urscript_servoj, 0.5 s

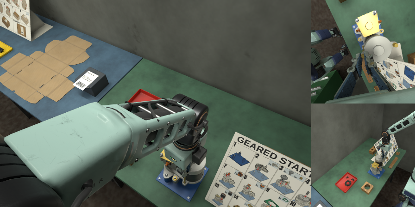R joints 32 8 28 127 -5 47 -85, 380 -31 1070, -1 0 -100, 100 -9 -1, 9. Torso joints 441. Base. Camera 163 -159 1719, 45 42 -79, 58 -81 -10
servoj([0.5524, 0.1405, 0.4932, 2.2161, -0.0906, 0.8130, -1.4822])
rq_move(238)
set_torso([0.441])
set_base([0.000, 0.000, 0.0000])

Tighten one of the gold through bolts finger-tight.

servoj([0.4227, 0.1338, 0.3514, 2.2187, -0.0580, 0.8054, -0.3261])
rq_move(243)
